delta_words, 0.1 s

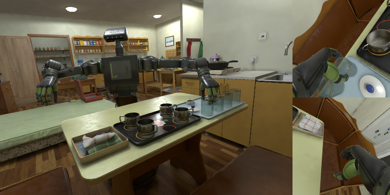R -507 174 778, 1 99 -14, 13 -14 -98, 60, tips 15 10 125, 21 84 125, 4 85 126, -12 84 122, -28 87 109. L 323 238 828, 0 100 1, -18 -1 98, 60, tips 15 -9 125, 24 -84 125, 6 -85 125, -10 -40 58, -21 -40 53. Base. Camera 328, -2 23 97, 100 7 0

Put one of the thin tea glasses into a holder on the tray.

R right 0 tipaway 0 open 1t500500500i500500500m500500500r500500500l500500500 L up 3 close 15t501476497i499513499m500513498r500499498l500499499 B500500500
